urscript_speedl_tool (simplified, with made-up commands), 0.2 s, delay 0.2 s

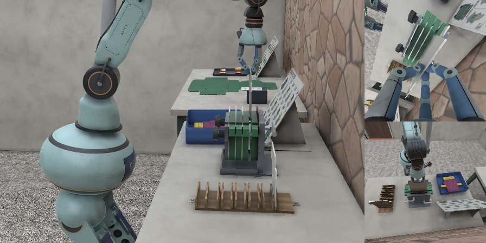R 236 280 1692, -3 100 1, 99 3 -9, 2, tips 0 -10 147, 7 4 145, -6 4 146. Base. Camera 1429, 0 26 96, 100 1 0

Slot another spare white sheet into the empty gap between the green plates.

speedl(in_tool([0.001, 0.002, 0.018, 0.00, 0.00, 0.00]), a=5)
rq_move(255)
set_thumb([0.000, 0.000, 0.000])
set_index([0.000, 0.000, 0.000])
set_middle([0.000, 0.000, 0.000])
set_base([0.000, 0.000, 0.00])
